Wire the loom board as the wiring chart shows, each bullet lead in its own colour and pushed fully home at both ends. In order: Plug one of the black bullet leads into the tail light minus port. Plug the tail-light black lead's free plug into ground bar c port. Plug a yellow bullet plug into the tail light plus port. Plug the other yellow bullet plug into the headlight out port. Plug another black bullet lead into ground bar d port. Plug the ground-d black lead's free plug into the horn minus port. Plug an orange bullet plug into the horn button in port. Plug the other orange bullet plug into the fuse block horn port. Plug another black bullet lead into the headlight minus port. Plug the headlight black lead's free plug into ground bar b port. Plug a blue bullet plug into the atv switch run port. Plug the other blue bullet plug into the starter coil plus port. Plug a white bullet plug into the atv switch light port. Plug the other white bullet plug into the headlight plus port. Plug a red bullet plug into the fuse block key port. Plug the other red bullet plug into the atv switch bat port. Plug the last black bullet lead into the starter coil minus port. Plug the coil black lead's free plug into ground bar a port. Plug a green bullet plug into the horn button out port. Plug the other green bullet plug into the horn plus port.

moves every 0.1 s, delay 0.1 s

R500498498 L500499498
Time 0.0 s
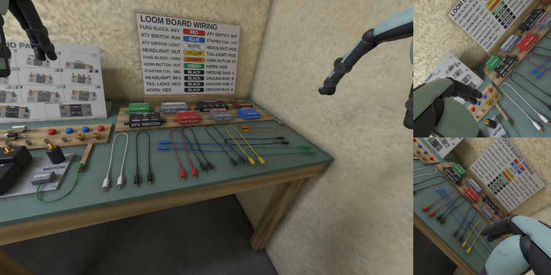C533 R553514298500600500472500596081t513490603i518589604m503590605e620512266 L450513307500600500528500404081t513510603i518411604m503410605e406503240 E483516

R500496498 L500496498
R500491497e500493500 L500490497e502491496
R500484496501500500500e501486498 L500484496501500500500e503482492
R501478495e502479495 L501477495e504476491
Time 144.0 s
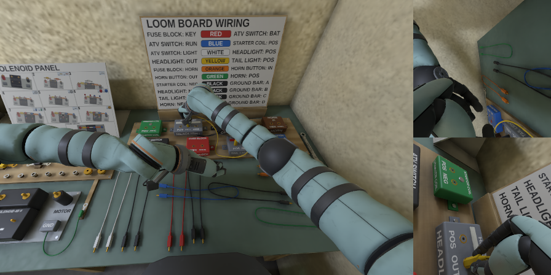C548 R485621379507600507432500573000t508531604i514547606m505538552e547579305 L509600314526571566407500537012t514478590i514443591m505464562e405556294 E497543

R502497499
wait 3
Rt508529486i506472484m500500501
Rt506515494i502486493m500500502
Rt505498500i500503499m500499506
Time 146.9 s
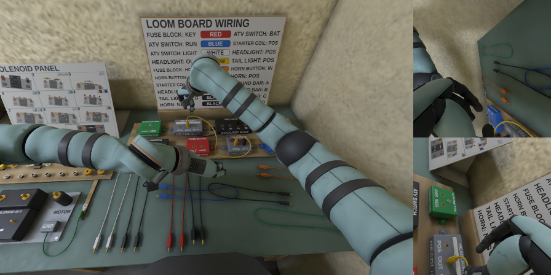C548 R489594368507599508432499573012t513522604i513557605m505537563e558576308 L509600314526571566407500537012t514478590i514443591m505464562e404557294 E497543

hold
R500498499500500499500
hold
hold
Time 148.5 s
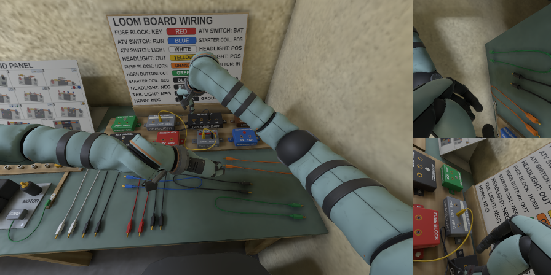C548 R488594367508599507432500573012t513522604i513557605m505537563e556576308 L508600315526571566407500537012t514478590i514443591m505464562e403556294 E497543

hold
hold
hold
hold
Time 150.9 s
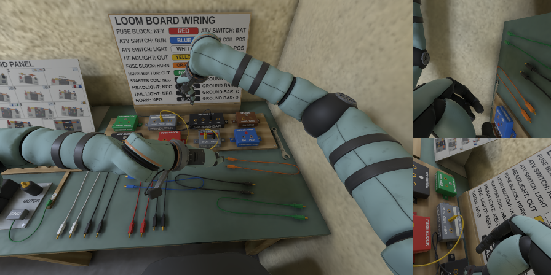C548 R490584367508599507432500573012t513522604i513557605m505537563e566555312 L505595316511579560401512502009t514476590i515445591m505464562e404560293 E497543

L488491505494484496500
L487491506494484496500
L487491506493484496500
L486492506493484496500
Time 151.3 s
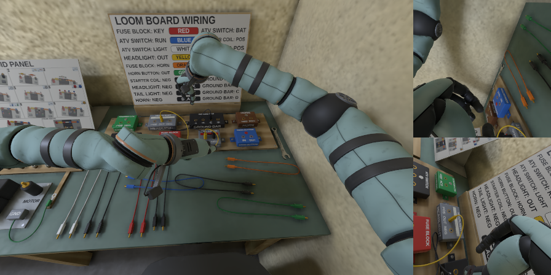C548 R490584367508599507432500573012t513522604i513557605m505537563e566555312 L499591318502585553404518476010t514477590i515444592m505464562e403559292 E497543

L485492507493484496500
L485492507493484496500
L485492507493484496500
L485493507493484496500
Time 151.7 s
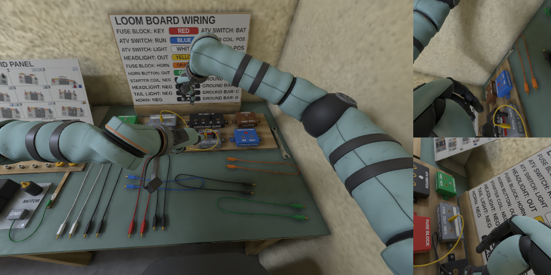C548 R490584367508599507432500573012t513522604i513557605m505537563e566555312 L492588321496590543415519452010t514477590i515444592m505464562e400556291 E497543

L485494507493484496500
L485494506493484496500
L486493506493484496500
L487494506493484496500
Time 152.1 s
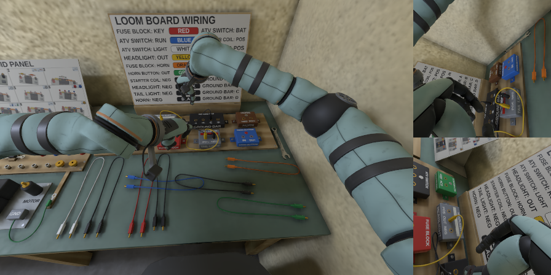C548 R490584367508599507432500573012t513522604i513557605m505537563e566555312 L485586324494595531430518430010t514477590i515444592m505464562e398552289 E497543

L487495506493484496500
L488495506493484496500
L490495505493484496500
L491496504493484496500
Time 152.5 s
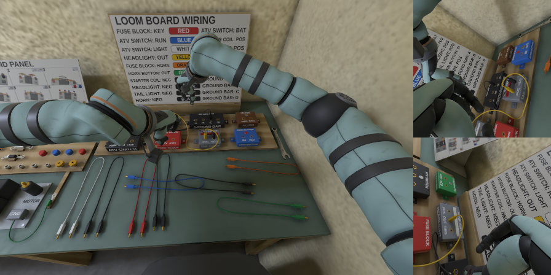C548 R490584367508599507432500573012t513522604i513557605m505537563e566555312 L479585327494598519451513414010t514477590i515444592m505464562e396548288 E497543

L492496503493484496500
L494497502493484496500
L496498502493484497500
L501499500493485496500
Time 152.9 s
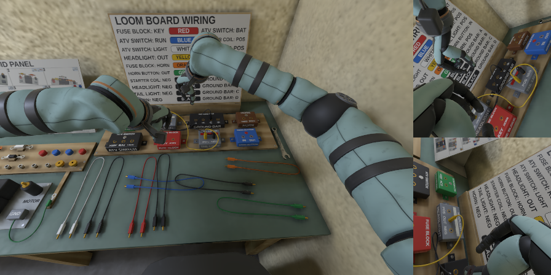C548 R490584367508599507432500573012t513522604i513557605m505537563e566555312 L476584329498600507474506404010t514477590i515444592m505464562e397544288 E497543

L516505495496491495500
L532514489498497494500
L540517486499500495500
L542519485500500496500
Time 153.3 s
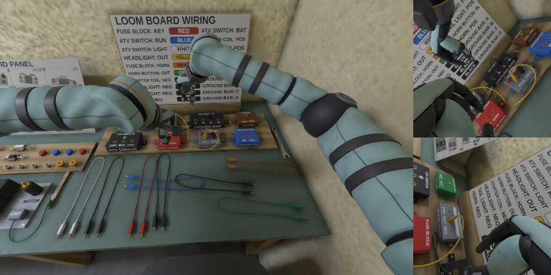C548 R490584367508599507432500573012t513522604i513557605m505537563e566555312 L482587327505600499489500401010t514477590i515444592m505464562e403544293 E497543

L542519485500500497500
L541519485500500497500
L541520485500500496500
L540521485
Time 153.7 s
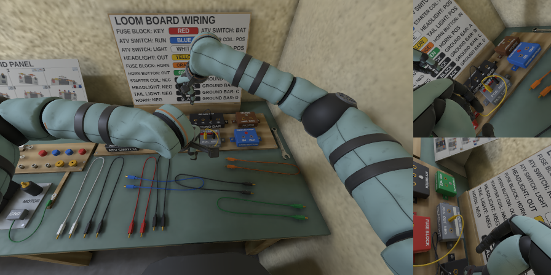C548 R489584367508599507432500573012t513522604i513557605m505537563e566555312 L500596321509600499489500401010t514477590i515444592m505464562e419550301 E497543

L539522485500501497500
L539522485500500496500
L538523486500500496500
L537525486500500497500
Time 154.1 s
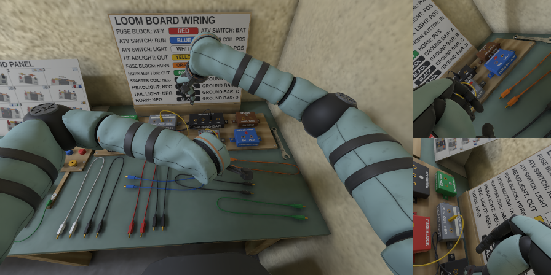C548 R489584367508599507432500573012t513522604i513557605m505537563e566555312 L518606315514599498489500401010t514477590i515444592m505464562e436558305 E497543

L535527487500500496500
L533529488500500496500
L525529490500500497500
L516527493
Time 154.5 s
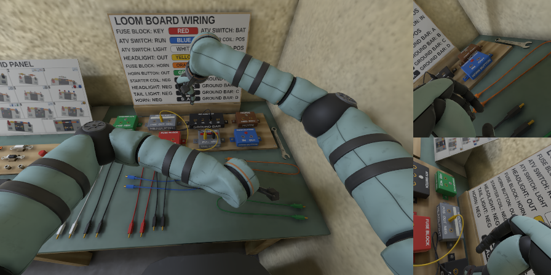C548 R489584367508599507432500573012t513522604i513557605m505537563e565555312 L534619309519598498489500401010t514477590i515444592m505464562e451568304 E497543

L507516497
hold
L499499499500501499500
hold
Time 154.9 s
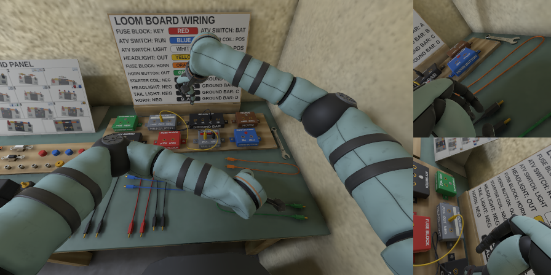C548 R489584367508599507432500573012t513522604i513557605m505537563e565555312 L538627308520598498489500401010t514477590i515444592m505464562e455574302 E497543

hold
hold
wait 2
L499498498
hold
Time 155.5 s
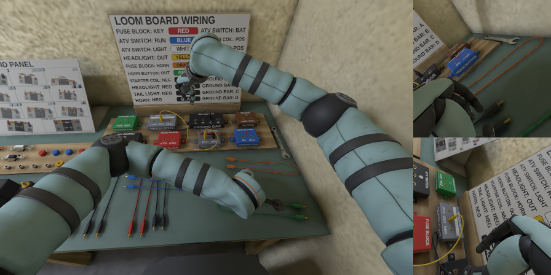C548 R489584367508599507432500573012t513522604i513557605m505537563e565555312 L538627308520598498488500401010t514477590i515444592m505464562e454574302 E497543

hold
hold
L502508495
L504517491500501500500
L504518492
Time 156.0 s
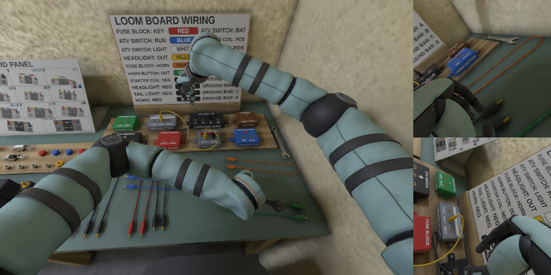C548 R489584367508599507432500573012t513522604i513557605m505537563e566555312 L539628307521598498488500401010t514477590i515444592m505464562e455575301 E497543

L502514495
L500510497
L499507498
L499506498
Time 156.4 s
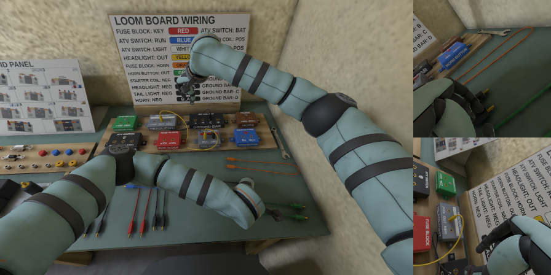C548 R489584367508599507432500573012t513522604i513557605m505537563e565555312 L540635305520598498487500401010t514477590i515444591m505464562e456580299 E497543

L500507498
hold
L499506498i499499504
hold
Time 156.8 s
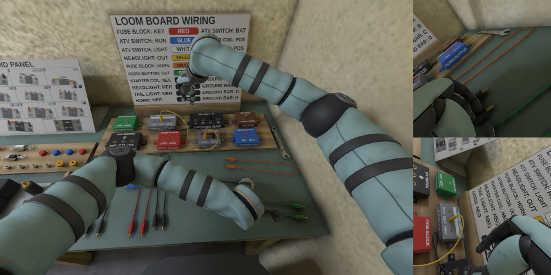C548 R489584368508599507432500573012t513522604i513557605m505537563e566555313 L540636306521598498487501401010t514477590i515445589m505464562e456580299 E497543

Li498498505
L499505497i498498506
L498499497i498497506
L497491498i498497506
L496480499
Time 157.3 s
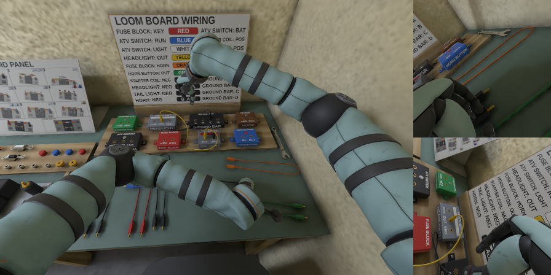C548 R489584368508599507432500573012t513522604i513557605m505537563e565555313 L539635305520598498487501401010t514477590i514445592m505464562e456580299 E497543

L495472500i499499501
L496480499i500501497
Li501502497
L500497499
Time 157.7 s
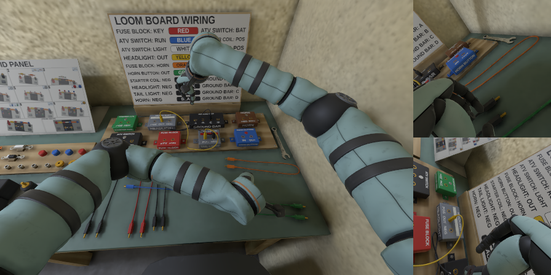C548 R489584367508599507432500573012t513522604i513557605m505537563e566555312 L538627305521598497487500401011t514477590i514443593m505464562e454576301 E497543

Li500501499
L500500499
L502509500e502502499
L505517501500500499500
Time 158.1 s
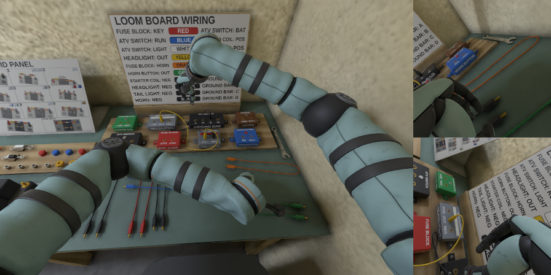C548 R489584367508599507432500573012t513522604i513557605m505537563e565555312 L538627305520598497487500401010t514477590i514444592m505464562e454576301 E497543

L505517500
L502514499
L500510499
L500507499
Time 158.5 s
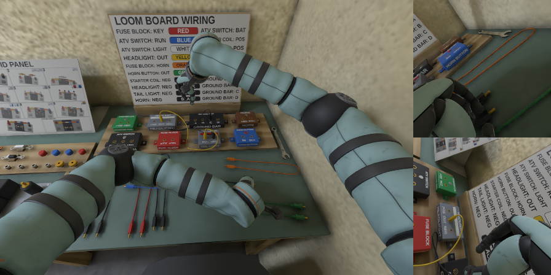C548 R489584367508599507432500573012t513522604i513557605m505537563e565555312 L540635306521598497487500401010t514477590i514444591m505464562e455580299 E497543

L499506497
L499507495
Li499498503
Li499498504
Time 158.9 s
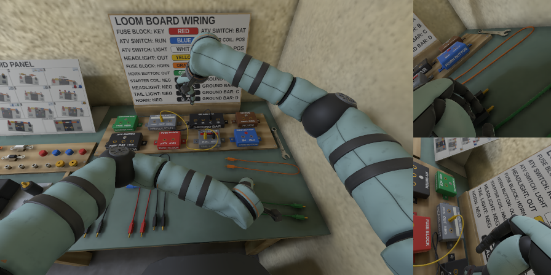C548 R489584368508599507432500573012t513522604i513557605m505537563e566555313 L540636306522598498487501401009t514477590i515446588m505464562e456581299 E497543

Li499497505
Li499497506
Li498496506
Li498495507
hold
L500505498i498494507
L499500498
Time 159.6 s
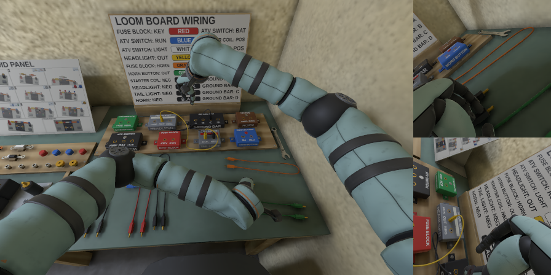C548 R489584368508599507432500573012t513522604i513557605m505537563e566555313 L540636306522598499487501401009t514477590i515446590m505464562e456581299 E497543

L497492498i498493506
L496481500e496488506
L495473500e496483507
L496480499i501503497
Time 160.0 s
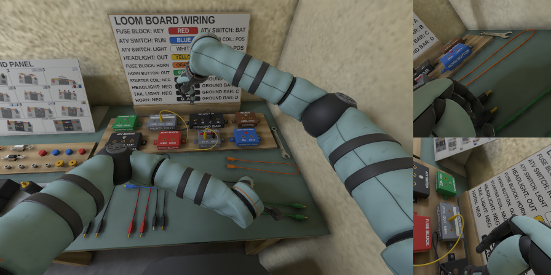C548 R489584368508599507432500573012t513522604i513557605m505537563e565555312 L539631305521598498487500401012t514477590i513440596m505464562e454578300 E497543

L499491498i501504496
Li501504496
hold
L500500499500500501500t500499500i500503499
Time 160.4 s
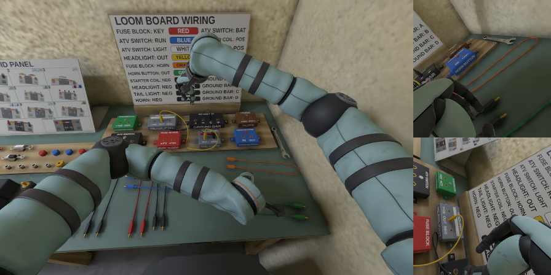C548 R489584367508599508432500573012t513522604i513557605m505537563e566555312 L538627305521598497487500401011t514477590i514443592m505464562e454576301 E497543

L502505500501500507500t500496498i501506497m500500499
L504510500502500511500t500499500i500502500m500499500
L504514501501500509500t500495498i501506498m500500499
L503515501501500506500t501488495i502511495m500500498
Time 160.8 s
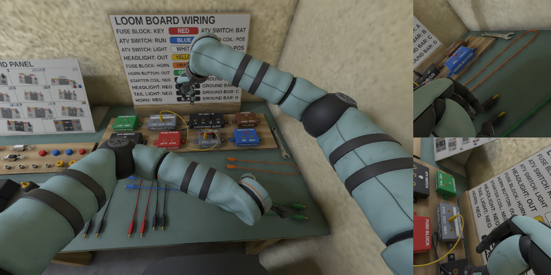C548 R489584367508599507432500573012t513522604i513557605m505537563e566555312 L539629305513599499487500401006t514475589i515447590m505464562e459575301 E497543

L502513500t500501501i500498501m500500501
L500511499i499495502m500500501
L499508499
L499506499i499495503
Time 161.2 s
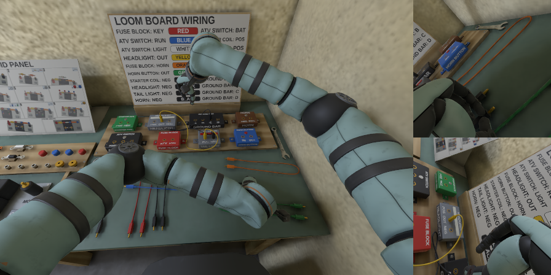C548 R489584367508599507432500573012t513522604i513557605m505537563e565555312 L540636306507600499487500401002t515472589i516451589m505464562e462578299 E497543

L499506499i498494504
Li498493505
Li498492506
Li498491507
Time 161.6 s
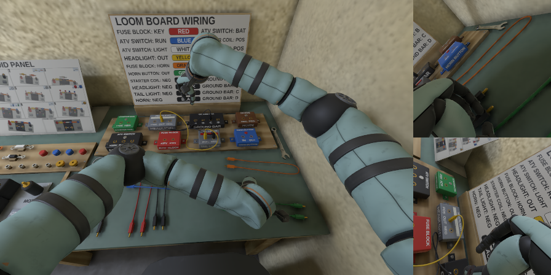C548 R489584368508599508432500573012t513522604i513557605m505537563e566555313 L540636307508600500487501401006t514475591i516450587m505464562e462578299 E497543

Li497491507
L499504499i497490508
L498498499i497489508
L497490500i497488508
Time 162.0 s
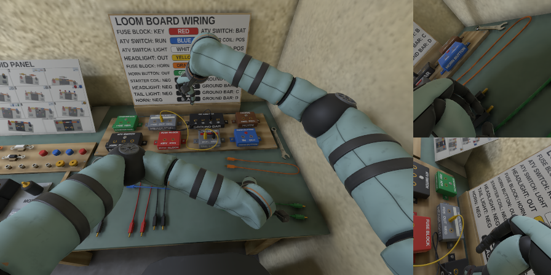C548 R489584368508599507432500573012t513522604i513557605m505537563e565555313 L540636307508600500487501401006t514475591i515449588m505464562e462578300 E497543

L495480501
L495472500i499498501e495483507
L496478498i501506497
L498491498i501507496
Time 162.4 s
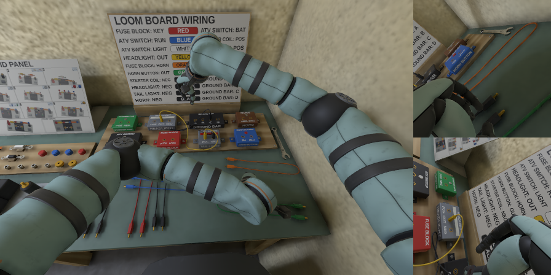C548 R489584367508599507432500573012t513522604i513557605m505537563e565555312 L538628306508600499487500401012t514475591i513438596m505464562e460574301 E497543

Li501506496
hold
L500499499
hold
